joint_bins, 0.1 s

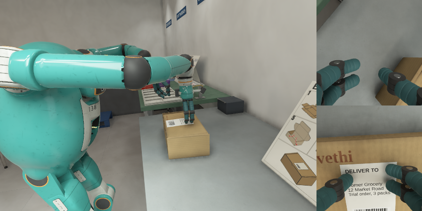R joints 92 24 -69 66 -98 89 -31, 535 4 906, 1 0 -100, 3 -100 0, 41, tips 0 -30 145, 12 29 146, -12 29 146. L joints 82 81 -71 129 -112 73 24, 456 249 961, 42 1 -91, 61 -75 28, 23, tips 0 21 146, 12 -20 146, -12 -20 147. Torso joints 472. Base. Camera 425 -733 1197, -2 96 -29, 100 -1 -9

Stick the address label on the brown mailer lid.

128 128 128 128 128 128 128 90 128 127 129 128 129 128 128 128 128 128 128 128 128 128 128 128 47 128 128 128 128 128 128 128 128 128 128 128 128 128
